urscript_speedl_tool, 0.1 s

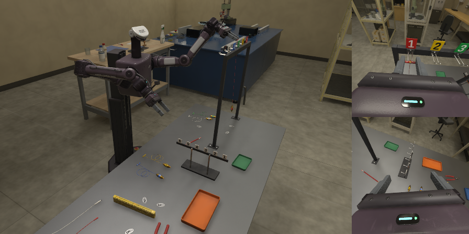R -43 641 1217, 70 61 -37, -24 -28 -93, 110. L 436 329 1761, 80 38 -47, -51 0 -86, 29. Base. Camera 979, 2 48 87, 100 -3 0

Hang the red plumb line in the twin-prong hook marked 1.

speedl(in_tool([0.000, 0.000, 0.000, 0.00, 0.00, 0.00]), a=5) # right
rq_move(0) # right
speedl(in_tool([0.010, -0.010, 0.050, 0.00, 0.00, 0.00]), a=5) # left
rq_move(211) # left
set_base([0.000, 0.000, 0.00])
